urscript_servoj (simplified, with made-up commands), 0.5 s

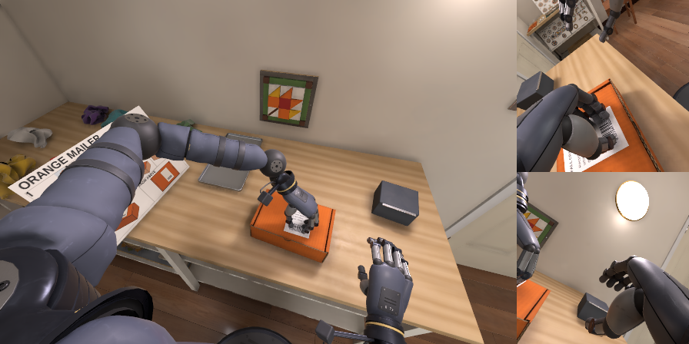R joints 2 48 -67 135 -71 -73 95, 394 -141 162, 80 6 -60, 60 -4 80, 60, tips 15 9 125, 21 84 125, 4 84 125, -12 84 122, -27 86 109. L joints 80 33 -107 94 113 -42 -43, 452 32 90, -13 -1 -99, 0 100 -1, 24, tips 15 -27 124, 21 -66 125, 4 -64 124, -13 -66 121, -27 -70 110. Torso joints 768. Base. Camera 120 29 660, 64 25 -73, 37 -93 0
right: servoj([0.0411, 0.8459, -1.1759, 2.3543, -1.2409, -1.2714, 1.6504])
right: rq_move(97)
right: set_thumb([0.015, 0.009, 0.125])
right: set_index([0.021, 0.084, 0.125])
right: set_middle([0.004, 0.084, 0.125])
right: set_ring([-0.012, 0.084, 0.122])
right: set_little([-0.027, 0.086, 0.109])
left: servoj([1.3987, 0.5735, -1.8589, 1.6393, 1.9657, -0.7264, -0.7538])
left: rq_move(192)
left: set_thumb([0.015, -0.027, 0.124])
left: set_index([0.021, -0.066, 0.125])
left: set_middle([0.004, -0.064, 0.124])
left: set_ring([-0.013, -0.066, 0.121])
left: set_little([-0.027, -0.070, 0.110])
set_torso([0.768])
set_base([0.000, 0.000, 0.0000])

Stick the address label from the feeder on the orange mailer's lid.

right: servoj([0.0548, 0.8649, -1.1706, 2.3556, -1.2219, -1.2669, 1.6618])
right: rq_move(96)
right: set_ring([-0.012, 0.085, 0.122])
left: servoj([1.3796, 0.5642, -1.8622, 1.6157, 1.9714, -0.7318, -0.7716])
left: rq_move(189)
left: set_index([0.021, -0.067, 0.125])
left: set_middle([0.003, -0.069, 0.127])
left: set_ring([-0.013, -0.068, 0.122])
left: set_little([-0.028, -0.069, 0.110])
set_torso([0.767])
set_base([0.000, 0.000, -0.0001])
